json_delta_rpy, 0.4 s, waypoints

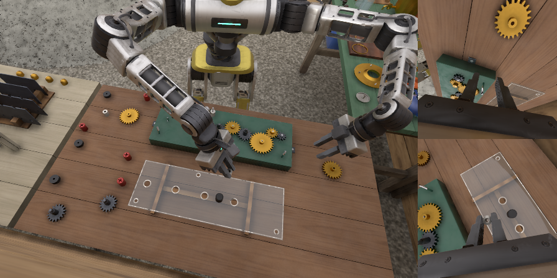R 550 14 949, 23 46 -86, 89 -45 0, 16. L 461 305 943, -1 -43 -90, 100 -1 0, 34. Base. Camera 809 -50 1559, -51 0 -86, -4 100 2

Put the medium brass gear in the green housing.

{"right": {"position": {"x": -48.6, "y": 105.0, "z": 8.0}, "rotation": {"roll": 0.2, "pitch": 0.2, "yaw": 14.9}, "grip": 0.00}, "left": {"position": {"x": 24.1, "y": 77.1, "z": -33.3}, "rotation": {"roll": 0.4, "pitch": -0.2, "yaw": 0.5}}, "base": {"forward": -0.2, "left": 0.0, "turn_left": 0.0}}
